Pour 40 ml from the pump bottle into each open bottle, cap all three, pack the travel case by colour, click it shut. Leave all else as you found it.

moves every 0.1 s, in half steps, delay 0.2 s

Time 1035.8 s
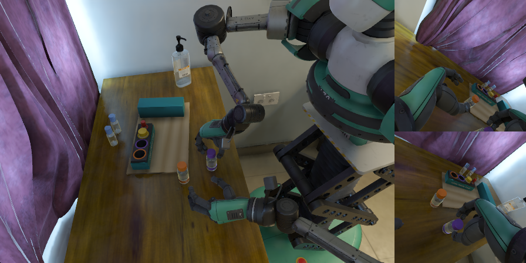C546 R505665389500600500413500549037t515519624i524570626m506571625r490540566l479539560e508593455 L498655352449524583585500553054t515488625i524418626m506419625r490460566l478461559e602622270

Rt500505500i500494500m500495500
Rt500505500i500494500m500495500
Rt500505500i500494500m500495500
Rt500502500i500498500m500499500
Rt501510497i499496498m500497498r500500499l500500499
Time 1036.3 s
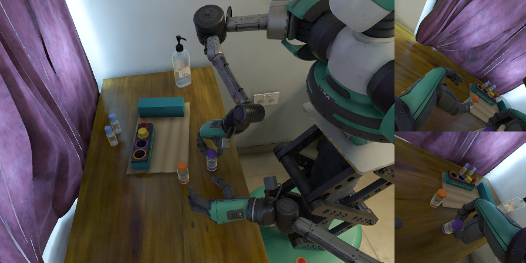C546 R505665389500600500413500549024t515524625i524562626m506564625r490540566l479539560e508593455 L498655352449524583585500553054t515488625i524418626m506419625r490460566l478461559e602622270

Rt502518495i498493497m500494497r500500497l500500497
R500496500t502523493i498490496m500491496l501500497
R498476499t502521494i498489496m499490496r500500497
R491456502i498488496m499489496r500500497l501501498
R461454512t501517495i498490497m499490496l501500498
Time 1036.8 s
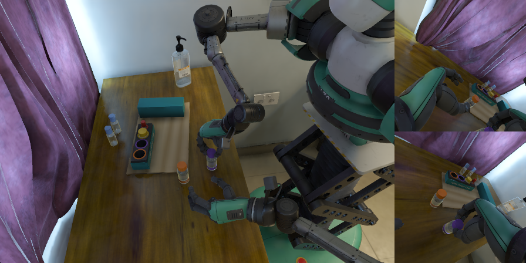C546 R505663388500600500413500549020t515527624i524561625m506563625r490540563l479539557e508593456 L498655352449524583585500553054t515488625i524418626m506419625r490460566l478461559e602622270

R431462522t501515496i498492498m500492497r500500497l500500498
R413472528t501517495i498492497m500492497l500500498e512472541
R407478530t501519494i498490496m500491496r500501497l500500498e511476534
R407478530t501521494i498489496m500490496l500501498e510484530
R409478529r500501498l500501498e509488521
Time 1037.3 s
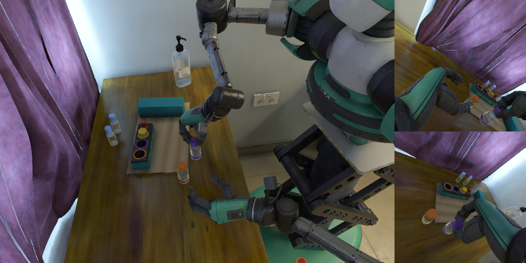C546 R486653394500600500413500549020t515527624i524560625m506563625r490540559l479540553e510586465 L498655352449524583585500553054t515488625i524418626m506419625r490460566l478461559e602622270

R407478528
R407478530r499501499l500501499
R408480531
R409480529
R412484525r500501499
